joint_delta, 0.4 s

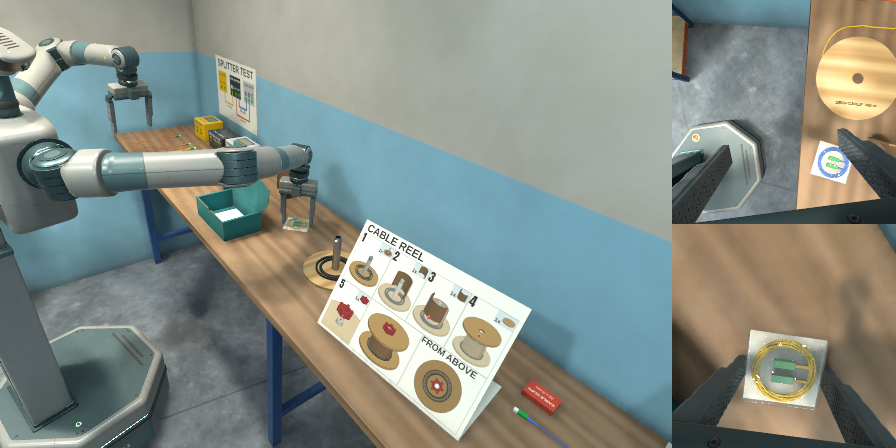R joints 100 49 -114 72 101 -77 -12, 697 -461 15, 0 0 -100, 52 -85 0, 89. L joints 118 44 -95 119 -68 103 -15, 482 237 237, 0 17 -98, 100 0 0, 128. Torso joints 642. Base. Camera -222 -1321 755, 69 51 -51, 63 -77 8

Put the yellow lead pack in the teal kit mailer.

R576512506516519425526490 L500500500501500500501500 B500500500
